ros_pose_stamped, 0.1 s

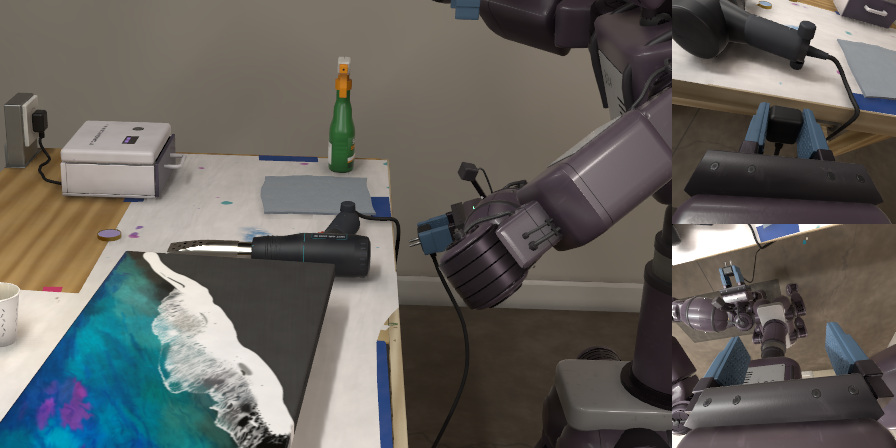R 436 -144 1230, 0 0 -100, 0 -100 0, 94. L 489 33 878, 95 1 -32, 1 -100 1, 35. Camera 617 1765 1559, 1 -93 -36, -100 -2 3
right_pose: {position: {x: 0.4361, y: -0.1435, z: 1.2301}, orientation: {x: 1.000, y: 0.000, z: 0.001, w: 0.000}}
right_gripper: {position: 0.0940}
left_pose: {position: {x: 0.4887, y: 0.0330, z: 0.8778}, orientation: {x: 0.814, y: 0.005, z: 0.581, w: 0.000}}
left_gripper: {position: 0.0351}

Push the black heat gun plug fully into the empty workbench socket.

right_pose: {position: {x: 0.4361, y: -0.1434, z: 1.2300}, orientation: {x: 1.000, y: 0.000, z: 0.001, w: 0.001}}
left_pose: {position: {x: 0.4883, y: 0.0361, z: 0.8309}, orientation: {x: 0.763, y: 0.006, z: 0.646, w: 0.002}}
left_gripper: {position: 0.0224}
